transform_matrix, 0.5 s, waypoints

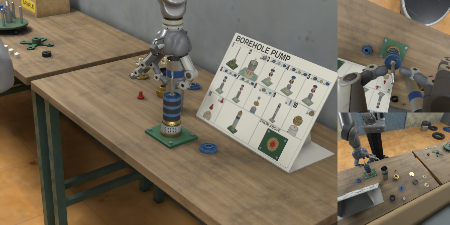R 611 -62 170, 0 0 -100, -50 87 0, 26, tips 0 -26 158, 30 121 160, 0 23 160, -30 124 158. Base. Camera -6 -1420 806, 37 82 -44, 92 -40 2
matrix: -0.867 -0.498 -0.002 0.611 -0.498 0.867 -0.002 -0.062 0.003 -0.001 -1.000 0.170; gripper: 0.026; thumb: 0.000 -0.026 0.158; index: 0.030 0.121 0.160; middle: 0.000 0.023 0.160; ring: -0.030 0.124 0.158
base: 0.000 0.000 0.000

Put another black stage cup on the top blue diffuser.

matrix: -0.867 -0.498 -0.002 0.602 -0.498 0.867 -0.002 -0.069 0.003 -0.001 -1.000 0.190; index: 0.030 0.125 0.157
